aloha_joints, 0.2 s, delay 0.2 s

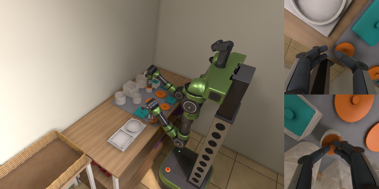R joints -5 31 90 -30 -93 -139, 666 -223 889, -2 0 -100, -71 71 1, 7, tips 0 -12 144, 12 12 146, -12 12 146. L joints 3 -4 140 37 -110 138, 393 175 886, -1 0 -100, 50 -86 0, 21, tips 0 19 145, 12 -18 147, -12 -18 146. Torso joints 529. Base. Camera -120 1135 2009, 42 -66 -63, -82 -57 5
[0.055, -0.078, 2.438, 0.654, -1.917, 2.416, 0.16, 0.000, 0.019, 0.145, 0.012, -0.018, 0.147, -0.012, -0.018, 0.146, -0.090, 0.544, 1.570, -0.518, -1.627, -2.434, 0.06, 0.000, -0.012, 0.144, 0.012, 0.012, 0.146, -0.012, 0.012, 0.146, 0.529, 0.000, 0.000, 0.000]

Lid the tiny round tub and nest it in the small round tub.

[0.055, -0.078, 2.437, 0.654, -1.917, 2.415, 0.16, 0.000, 0.019, 0.145, 0.012, -0.018, 0.147, -0.012, -0.018, 0.146, -0.090, 0.515, 1.536, -0.517, -1.570, -2.401, 0.00, 0.000, -0.003, 0.141, 0.012, 0.004, 0.143, -0.012, 0.005, 0.143, 0.529, 0.000, 0.000, 0.000]
